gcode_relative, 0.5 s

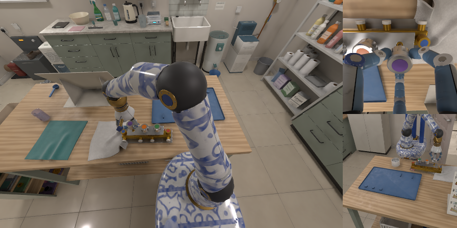R 369 341 1018, 0 1 -100, 54 84 0, 33, tips 0 -25 146, 22 14 146, -21 12 146. Base. Head -4 54. Camera 13 146 1588, 59 -4 -81, -7 -100 0

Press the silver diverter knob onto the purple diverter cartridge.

G91 G1 X0.3 Y1.4 Z-12.4 A0.0 B0.0 C0.0 S18.1
M100 (index) 0.5 -1.3 0.1
M100 (middle) 1.0 -0.3 -0.8
